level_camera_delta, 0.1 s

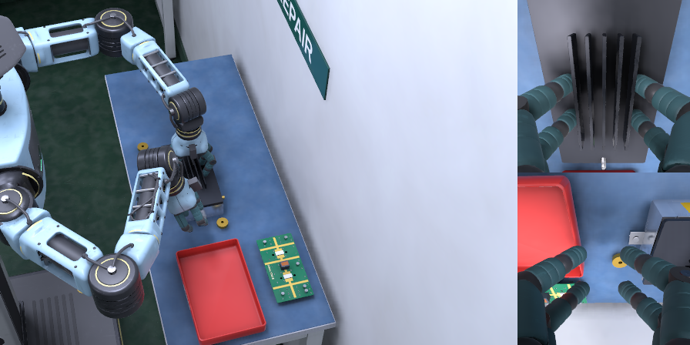R -102 1451 1080, 31 95 9, -28 0 96, 28, tips 19 -22 132, 19 22 131, -19 22 131, -19 -22 131. L -120 1482 1249, 0 100 0, 96 0 27, 45, tips 19 31 130, 19 -31 131, -19 -30 131, -19 31 131. Base. Camera 2349, 2 77 64, 100 -3 0

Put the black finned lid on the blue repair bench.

R499501524500500500499t500500500i500500500m500500501r500500500 L502468503500500500485t500485496i500525493m500525493r500475493 B500500500
